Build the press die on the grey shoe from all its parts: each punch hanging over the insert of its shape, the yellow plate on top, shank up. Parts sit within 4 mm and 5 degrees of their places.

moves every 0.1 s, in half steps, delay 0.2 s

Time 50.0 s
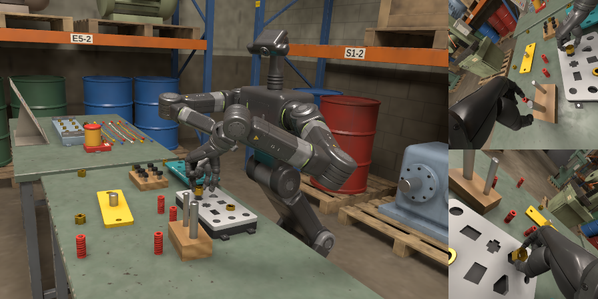C516 R486622563500600500413500450014t515527624i515567625m506545563r490543556l478542551e450559628 L493588490500600500586500449026t515482625i515425625m507457574r490460566l478461559e581570488

hold
hold
hold
R500500504498498501500
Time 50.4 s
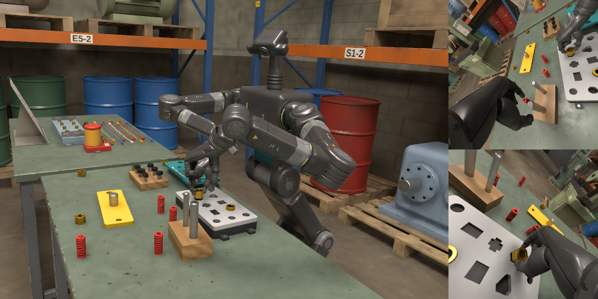C516 R486623563500600500414500450014t515527624i515567625m506545563r490543556l478542551e450559628 L493588490500600500586499449026t515482625i515425625m507457574r490460566l478461559e581570488

R502502504498496501500
R502504504
R502508504500498500500
R501510502
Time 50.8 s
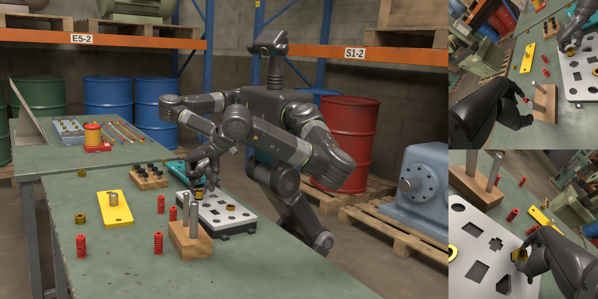C516 R486623563500600500414500448014t515527624i515567625m506545563r490543556l478542551e450559628 L493588490500600500586499449026t515482625i515425625m507457574r490460566l478461559e581570488

R501510502
R501508502t502517495
R502510504
R501498502
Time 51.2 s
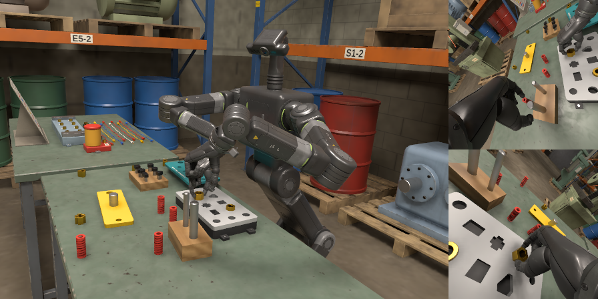C516 R486625563499600500415500448014t515527624i515567625m506545563r490543556l478542551e450560628 L493588490500600500586499449026t515482625i515425625m507457574r490460566l478461559e581570488

hold
hold
hold
hold
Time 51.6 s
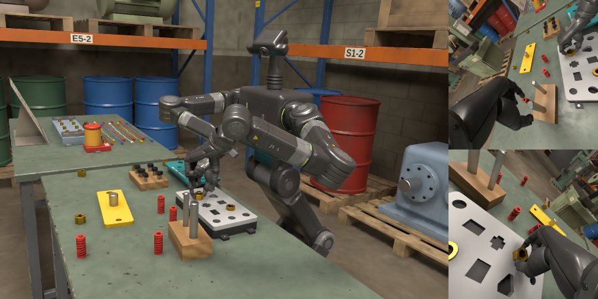C516 R486626563500600500415500448014t515527624i515567625m506545563r490543556l478542551e450560628 L493588490500600500586500449026t515482625i515425625m507457574r490460566l478461559e581570488

hold
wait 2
R501500502
R501504502
R501506502
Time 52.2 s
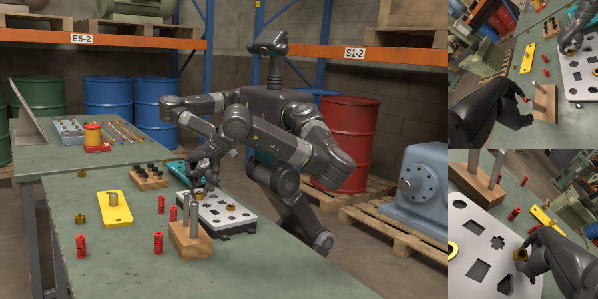C516 R486626563500600500415500448014t515527624i515567625m506545563r490543556l478542551e450560628 L493588490500600500586499449026t515482625i515425625m507457574r490460566l478461559e581570488

R501508502
R501508502
hold
R501498502
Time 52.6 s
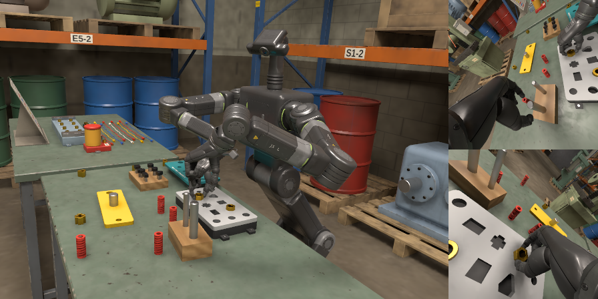C516 R486627563499600500415499448014t515527624i515567625m506545563r490543556l478542551e450561628 L493588490500600500586499449026t515482625i515425625m507457574r490460566l478461559e581570488

hold
R501498502
hold
hold
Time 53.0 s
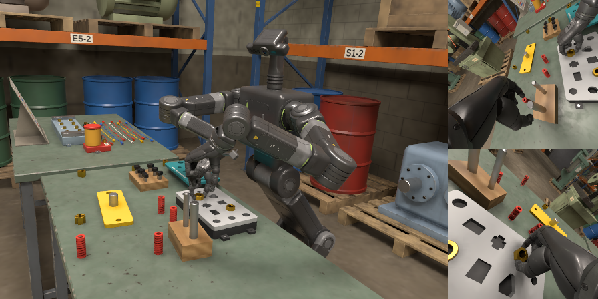C516 R486627563500600500415500448014t515527624i515567625m506545563r490543556l478542551e450561628 L493588490500600500586499449026t515482625i515425625m507457574r490460566l478461559e581570488

hold
Rt501509498i501491498
R502496504t500501500i500499500
Rt500499500i500501500
R499492503t500498500i500501500
R497466506t500498500i500502500
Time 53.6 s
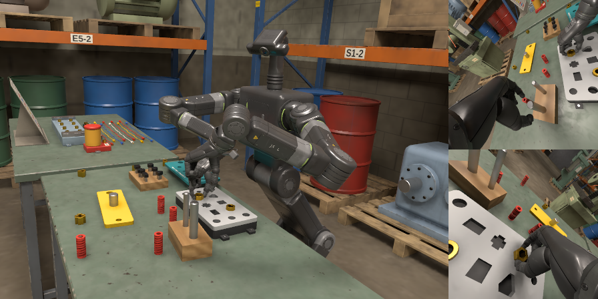C516 R486627563500600500415500448016t515525624i515569626m506545563r490543556l478542551e450561628 L493588490500600500586499449026t515482625i515425625m507457574r490460566l478461559e581570488

R489444517500506500500t500498500i500502500
R462452548500518500500t500493500i500507500m500499504r500499504l500499503
R438476579500530500500m500499506
R422492596499536498500i500505500m500500506r500498507l501498506
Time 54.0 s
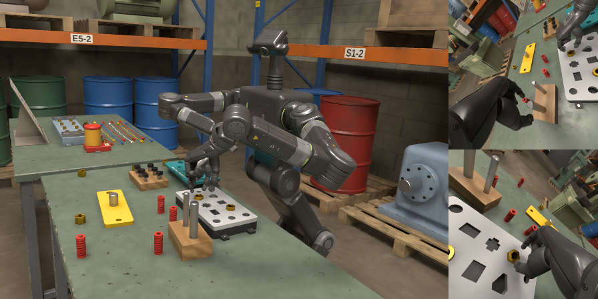C516 R485619565500600500413500450020t515523624i515571626m506545563r490543556l478542551e449557629 L493588490500600500586500449026t515482625i515425625m507457574r490460566l478461559e581570488

R421498599500538500500m500500506
R420498600500540500500m500500505r500501503l500500503
R421498599500540500500m500499504r500500502l500500502
R423498598502538499500r500500502
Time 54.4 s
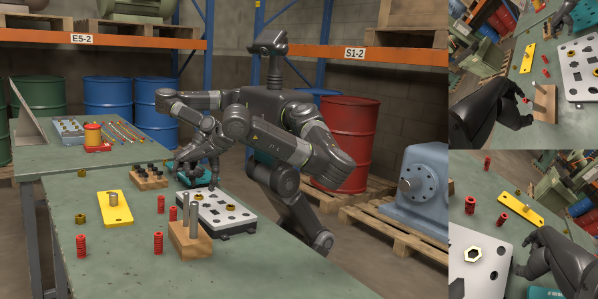C516 R466618587500600499402500478028t515517624i515577626m506544572r490541563l478540557e441555653 L493588490500600500586499449026t515482625i515425625m507457574r490460566l478461559e581570488

R421500599503538501500
R420500600501540502500m500500501l501500501
R420500600501540502500r500499501
R421498599502538499500
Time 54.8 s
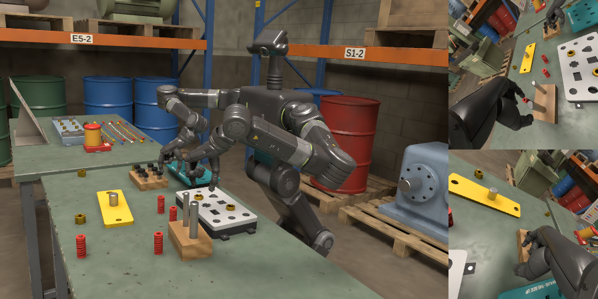C516 R449618608500600500400500507028t515517624i515577626m506543574r490541565l478539559e441554676 L493588490500600500586500449026t515482625i515425625m507457574r490460566l478461559e581570488

R421498599502538499500
R420498597500538500500
R420500597501540502500
R420500597501540502500
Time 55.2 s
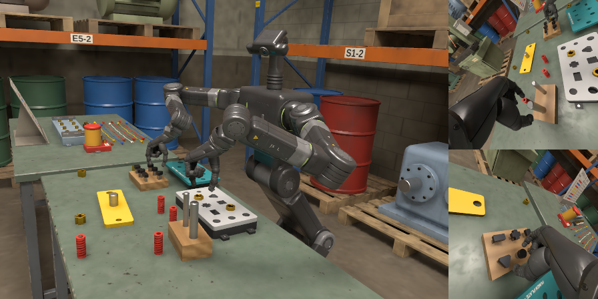C516 R432618628501600500406501534028t515517624i515577626m506543574r490540566l479539559e446553696 L493588490500600500586500449026t515482625i515425625m507457574r490460566l478461559e581570488

R422500596501538502500
R422502596500538500500
R425508592500536500500
R440530575501530502500
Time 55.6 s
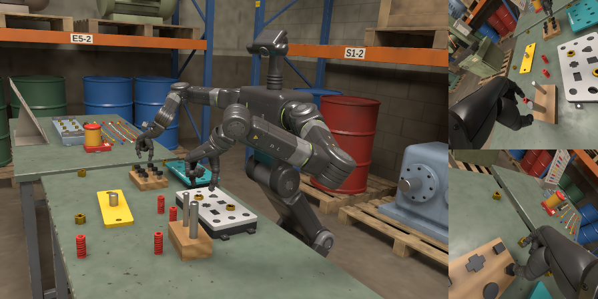C516 R415619649501600500420501560028t515517624i515577626m506543574r490540566l479539559e453554709 L493588490500600500586499449026t515482625i515425625m507457574r490460566l478461559e581570488

R459552554501522502500
R479560529
R492554511501504502500e494512489
R500532500e494506489
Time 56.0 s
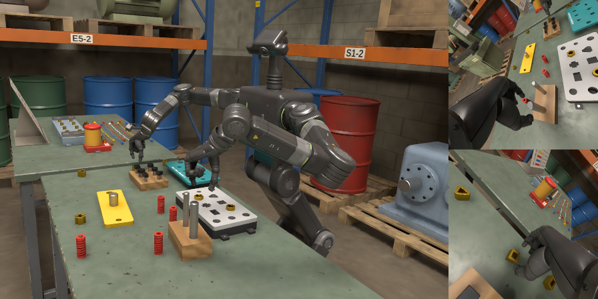C516 R406628661501600500431501572028t515517624i515577626m506543574r490540566l479539559e455557712 L493588490500600500586499449026t515482625i515425625m507457574r490460566l478461559e581570488

Re497502495
hold
hold
R501502502t500503500i500496500
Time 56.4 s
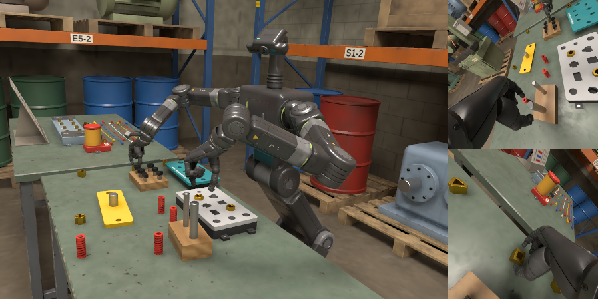C516 R405632661500600500431500572028t515517624i515577626m506543574r490540566l479539559e454557710 L493588490501600500586499449026t515482625i515425625m507457574r490460566l478461559e581569489

R501506502t500505500i500494500
R503508501
R503508501t500504500i500494500
Rt500503500i500494500
